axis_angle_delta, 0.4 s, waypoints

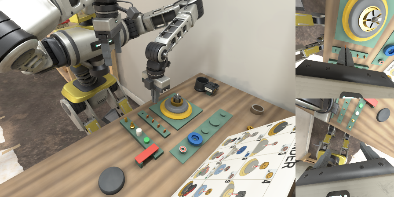R 230 -52 1072, 0 0 -100, 50 -87 0, 92. L 334 47 867, 0 -1 -100, 99 -17 0, 2. Base. Camera 639 -371 1289, -50 60 -63, 78 63 -1

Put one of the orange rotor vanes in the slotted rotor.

right position: 0.0 0.0 0.0
left position: 5.1 5.6 3.7; rotation: 0.47 0.19 -0.86 0.7; gripper: 0.0
base: 0.0 0.0 0.0
